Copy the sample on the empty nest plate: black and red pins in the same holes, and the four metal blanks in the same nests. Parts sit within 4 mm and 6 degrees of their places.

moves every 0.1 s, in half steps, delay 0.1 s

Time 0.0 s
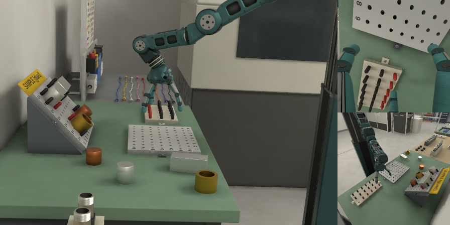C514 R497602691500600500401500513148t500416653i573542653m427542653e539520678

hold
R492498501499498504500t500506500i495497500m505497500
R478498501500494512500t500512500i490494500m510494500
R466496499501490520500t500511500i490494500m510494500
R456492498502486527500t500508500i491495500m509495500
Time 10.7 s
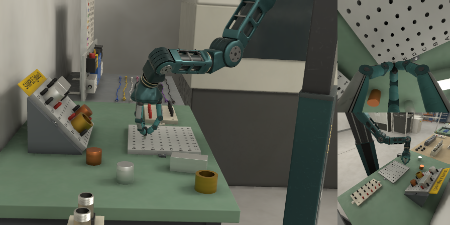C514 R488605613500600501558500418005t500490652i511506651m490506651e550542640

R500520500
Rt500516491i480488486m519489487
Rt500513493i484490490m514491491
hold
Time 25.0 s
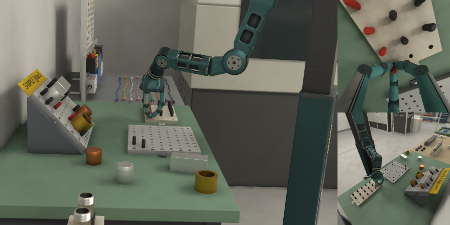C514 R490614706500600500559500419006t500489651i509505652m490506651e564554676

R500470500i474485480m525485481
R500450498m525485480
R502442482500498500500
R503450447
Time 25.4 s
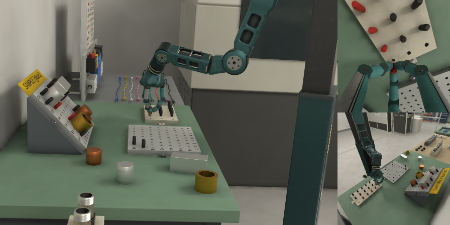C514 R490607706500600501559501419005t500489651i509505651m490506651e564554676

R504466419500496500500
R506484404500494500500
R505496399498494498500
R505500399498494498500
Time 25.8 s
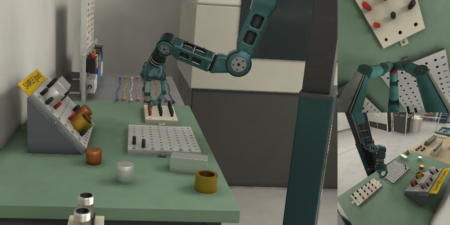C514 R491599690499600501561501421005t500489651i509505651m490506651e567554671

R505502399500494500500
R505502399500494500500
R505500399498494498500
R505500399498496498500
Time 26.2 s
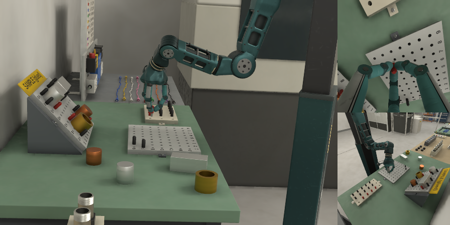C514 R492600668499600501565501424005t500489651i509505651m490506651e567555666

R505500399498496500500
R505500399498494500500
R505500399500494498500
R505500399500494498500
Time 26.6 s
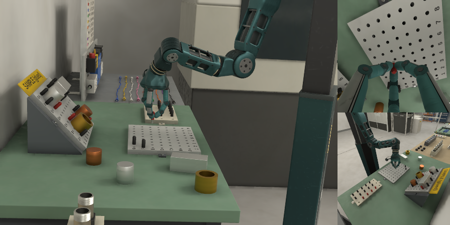C514 R493600645499600501568501426005t500489651i509505651m490506651e565553659

R504508407498494500500
R504526423
R503540447498498500500t500520487
R501540476
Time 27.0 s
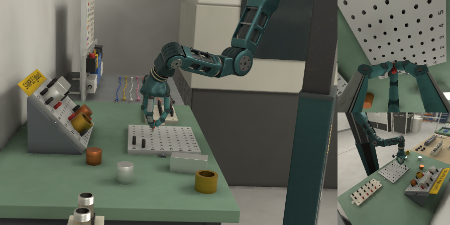C514 R494602625500600501570501429005t500489651i509505651m490506651e561550650

R499530494
R500514500t500521487i473484478m526485479
hold
hold
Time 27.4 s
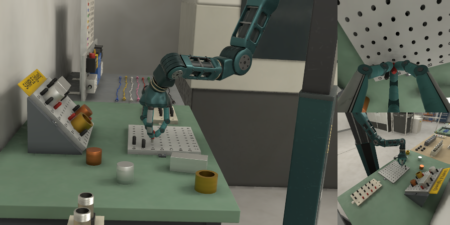C514 R494609621500600500571500429005t500490651i509505651m490506651e560549648

R500502500
R500506502
R502510502
R502510500
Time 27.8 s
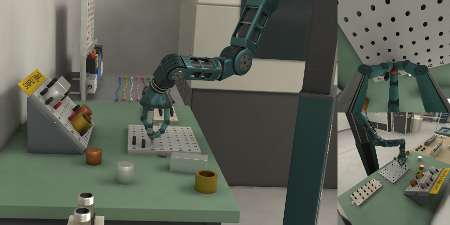C514 R494610622500600500571500429005t500490651i509505651m490506651e560549648

R500510500
R500510500
R500510500
R500510500
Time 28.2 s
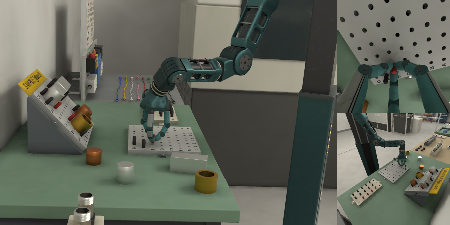C514 R494612622500600500571500429005t500490651i509505651m490506651e560549648

R500510500
R500510500
R500508500
hold
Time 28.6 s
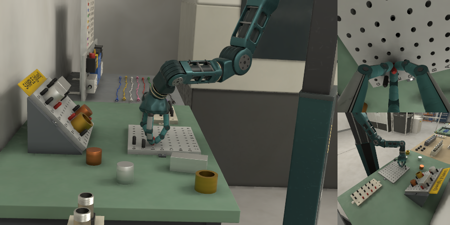C514 R494614621500600500571500429005t500490651i509505651m490506651e560549648

hold
Rt500513493i482490488m517490489
R502500500t500502499i497498499m503498499
Rt500499500i501500500m499500500
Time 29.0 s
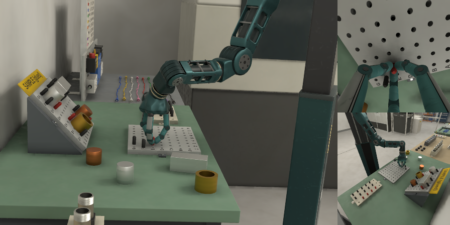C514 R494614621499600500571500429006t500489651i510505651m490506651e560549648

R500500500t500499500i501501500
R500494502t500499499i501501499m499501499
R500486502t500498499i502501499m498501499
R501464504t500494500i505503500m495503500
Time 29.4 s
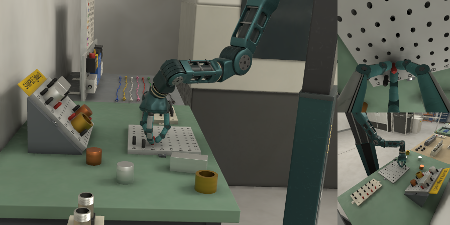C514 R494613622500600500571500429011t500487651i512507652m488507651e560549648

R502446514t500494501i505503501m495503501
R508454547
R515474583t500498501i502501501
R519490600
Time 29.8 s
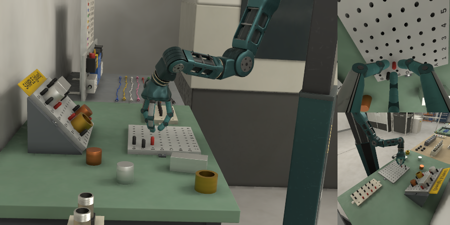C514 R496604629499600500571500429022t500481652i516509652m483510652e562551651

R520498604
R520500604m500500501
R517500601
R517500603
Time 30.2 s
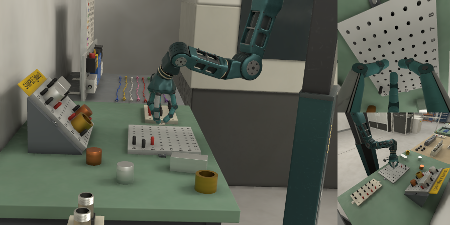C514 R500603652500600499571500429023t500480652i517510653m482510652e572555662

R517500603
R519500602502502500500
R519500602
R517500603
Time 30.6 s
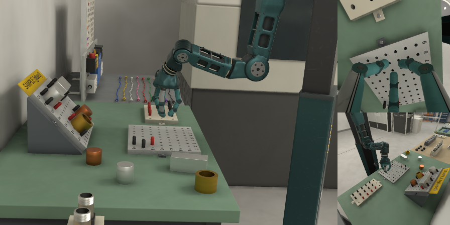C514 R504603674500600500570500429023t500480652i517510653m483510653e580557668

R517500603
R519500602
R519502602
R517502601
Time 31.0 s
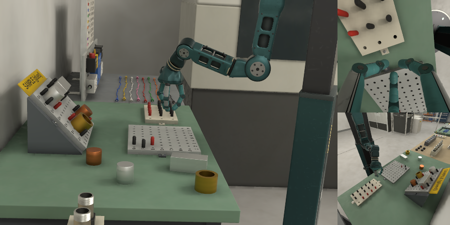C514 R508603697500600500570500429023t500480652i517510653m483510653e584557671

R517504599
R514524577
R509544553
R505548526
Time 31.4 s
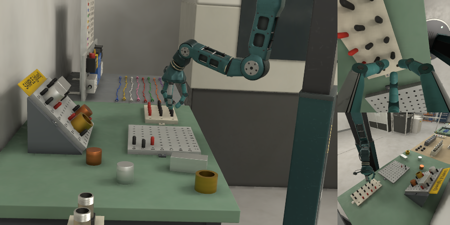C514 R511607716500600500570500429023t500480652i517510653m483510653e582557673

R501538506
R500522498
hold
hold
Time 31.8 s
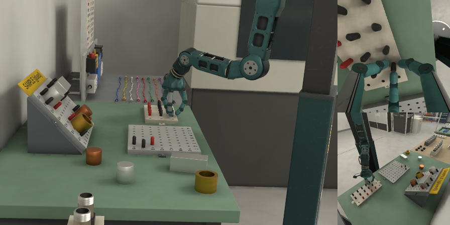C514 R511614718500600500570500429023t500480652i517510653m483510653e582557674

hold
Rt500505500i496497500m505497500
hold
Rt500505500i495497500m505497500
Rt500505500i495497500m505497500
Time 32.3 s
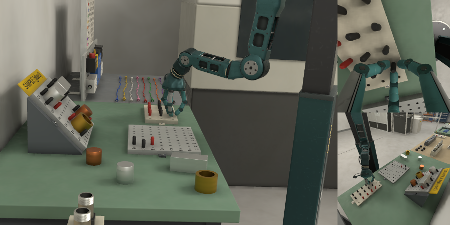C514 R511614718500600500570500429016t500483653i514508653m486508653e582557674

Rt500505500
Rt500507497i490495495m510494495
Rt500514492i481489487m519489487
Rt500515490i480488485m520488485
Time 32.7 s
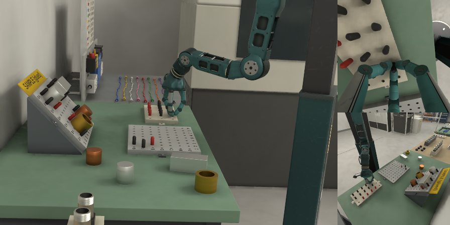C514 R511614718500600500570500429008t500487653i511506653m490506653e582557674

R500494500t500513492i483490488m517490488
R500482500i484491489m516491489
R500464498t500515492i481489487m519489487
R499444496t500517490i478487484m522487484
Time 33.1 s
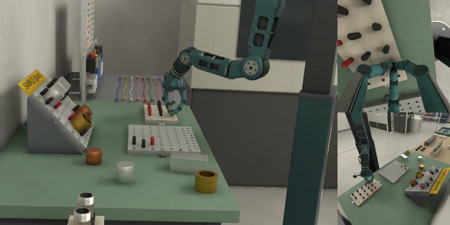C514 R511612718500600500570500429006t500488651i510506652m491505652e582557674

R492440473t500518489i477487483m523487482
R482454436t500519489i476486482m524486482
R474474409m525486481
R471490397t500520488i475485481
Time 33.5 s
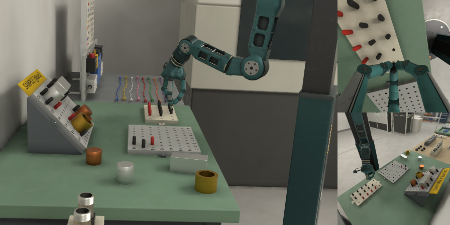C514 R510601711499600501570501429005t500488651i510506652m491505652e582557673

R470498393
R470500395498498500500
R470500395
R470502395
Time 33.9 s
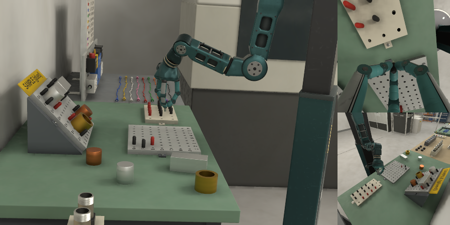C514 R503599688499600501571501429005t500488651i510506652m491505652e580557670

R470500395
R470500395
R470500395498498498500
R470500395
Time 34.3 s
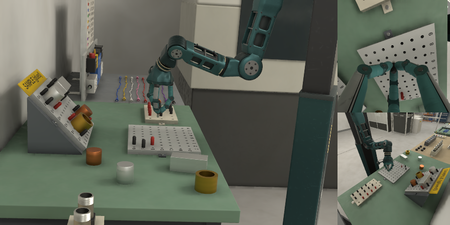C514 R496600665499600501571501429005t500488651i510506652m491505652e572556666

R470500395500498500500
R470500395
R473510403
R477528418
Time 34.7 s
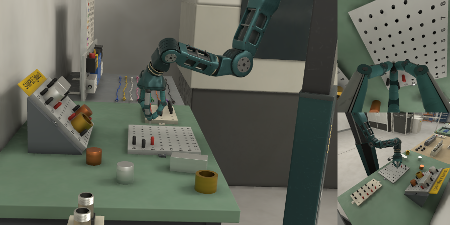C514 R490600641500600501572501430005t500488651i510506652m491505652e562552656

R485538445498498500500
R493540477
R498530496
R500514502
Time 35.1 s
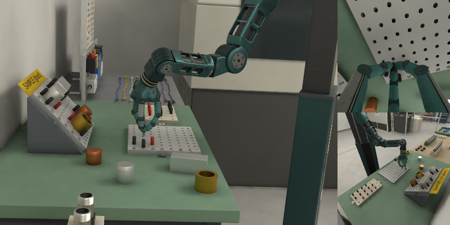C514 R486607628500600501572500431005t500488651i510506652m491505652e556548650

hold
hold
hold
R500502498
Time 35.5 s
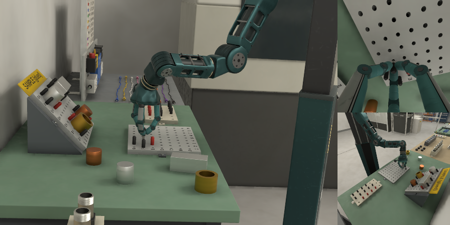C514 R486609629500600500572500431005t500488651i510506652m491505652e556548650

R500506498
R498508498
R498510500
R500510500
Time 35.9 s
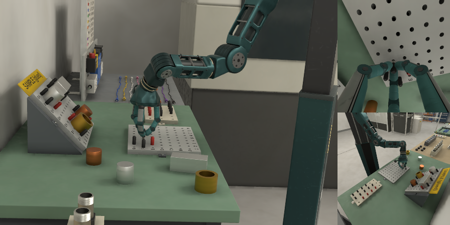C514 R486610628500600500572500431005t500488651i510506652m491505652e556548650

R502510500
R500508500
R500508500
R500510500
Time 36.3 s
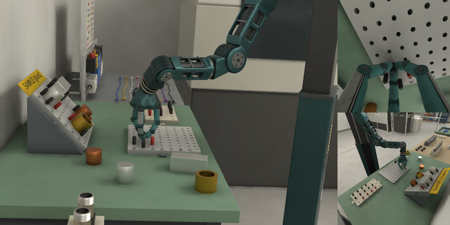C514 R486613628500600500572500431005t500488651i510506652m491505652e555548650

R500510500
R500508500
hold
hold
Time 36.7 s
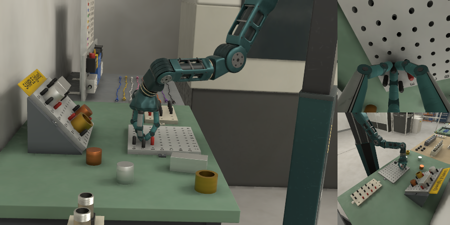C514 R486615628500600500572500431005t500488651i510506651m491505652e555548649

R500500500t500516491i480487486m520488486
R500498500t500506497i492495495m508495495
Rt500499500i501500500m499500500
R500496500t500499500
R500492500t500499500i501501500m499501500
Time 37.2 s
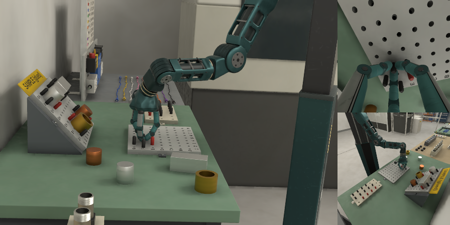C514 R486614628500600500572500431008t500487652i511506652m490506652e555548649

R502484502t500498499i501501499m499501499
R503464506t500495500i505503500m495503500
R502446516t500494500i505503500m494503500
R507454552t500496501
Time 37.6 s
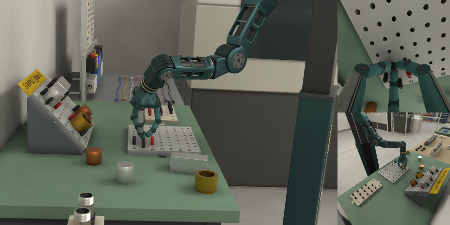C514 R486610629500600500572500431014t500484651i513507652m487507652e556548650

R513476587
R518492605i501501501
R516498607
R516500609
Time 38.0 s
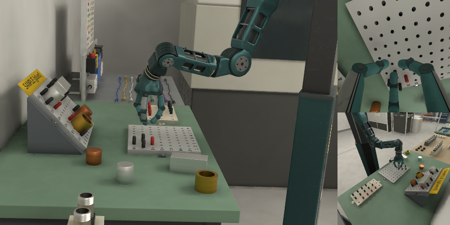C514 R489603645500600500572500431023t500480652i517510652m483510652e562552658

R518500607
R518500605
R518502605
R516502607
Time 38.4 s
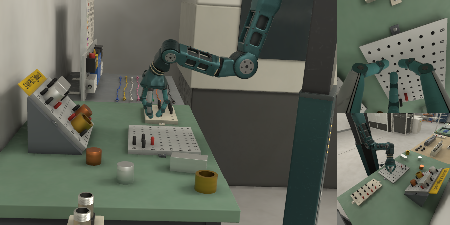C514 R493603668500600500572500431023t500480652i517510653m483510652e570555667

R516500607
R518500607
R518500607
R516500605
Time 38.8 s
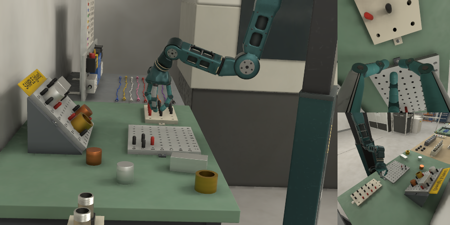C514 R496603692500600500572500431023t500480652i517510653m483510652e574556672

R515504603
R513524583
R509544557
R506546528
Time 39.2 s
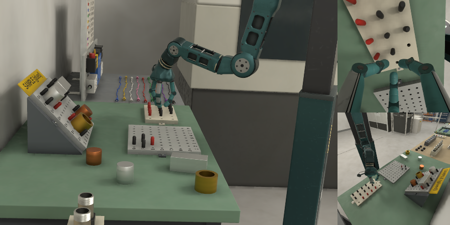C514 R500606714500600500572500431023t500480652i517510653m483510652e573556676

R501538508
R500522500
hold
hold
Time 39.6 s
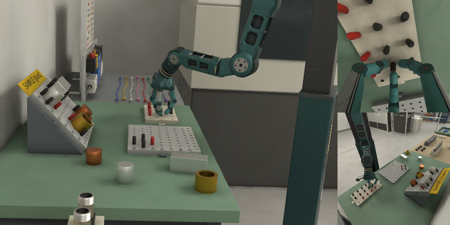C514 R500614718500600500572500431023t500480652i517510653m483510652e573556677

hold
Rt500505500i495497499m503498500
hold
Rt500505500i495497500m504498500
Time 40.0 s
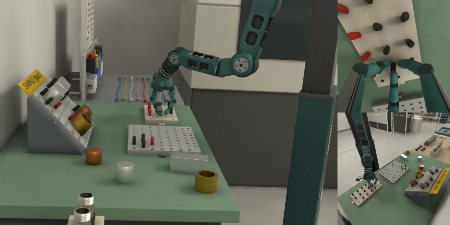C514 R500614718500600500572500431019t500483652i515509652m484509652e573556677

Rt500505500i496498500m504498500
Rt500505500i496498500m504498500
Rm504498500
Rt500504498i495497497m504498498
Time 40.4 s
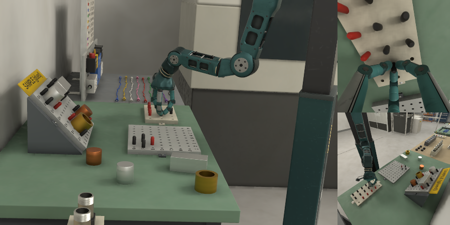C514 R500614718500600500572500431009t500488653i511506653m488507652e573556677

Rt500511493i485491490m514492491
R500496498t500518489i478487484m521488485
R500484500t500516491i480489487m519489487
R500466498t500516491i479488486m520488486
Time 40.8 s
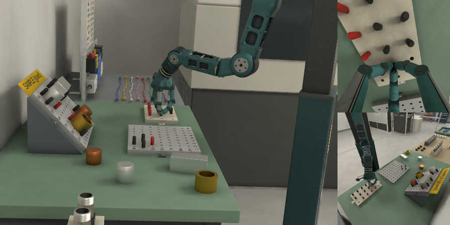C514 R500613717500600500572500431006t500489651i509505651m489506651e573556677

R501446496t500517490i479488485m521488485
R507442477t500514493i483490489m517490489
R515454444t500515492i482489488m518489488
R521470417t500517490i479488485m521488485
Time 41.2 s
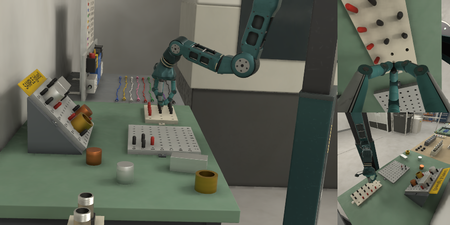C514 R501602714499600501572501431006t500489652i509505651m489506651e574556677

R524488404t500519489i477487483m523487484
R525498400t500520488i476486482m524486482
R525500400t500519488
R525500400m523486483
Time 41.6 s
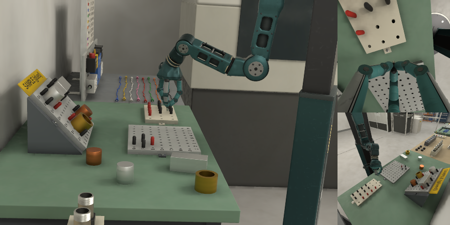C514 R507599692499600501572501431005t500489652i509505651m490506651e582557671

R526502402498498500500
R526502402
R523500400t500519488m524486482
R523500398498498498500
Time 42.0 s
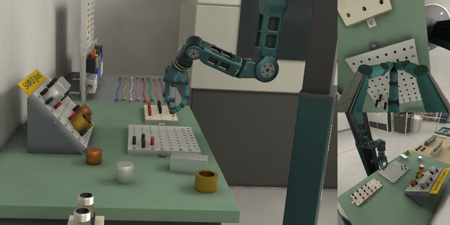C514 R512599670499600501573501431005t500490651i509505651m489506651e589557670

R525502400
R525502400t500520488
R523500400
R523500400
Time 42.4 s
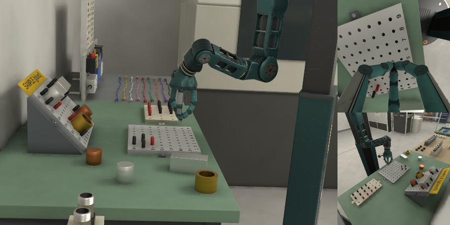C514 R518600648499600501573501432005t500490651i509505651m489506651e588557669

R525502400
R522514408498498498500
R517532425
R510540452
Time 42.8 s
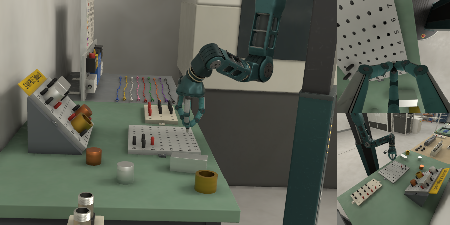C514 R523602628499600501574501433005t500490651i509505651m490506651e582557663

R503538479
R501528496
R500512500t500517490i479487485m521487485
Rt500513493i483490489m517490489
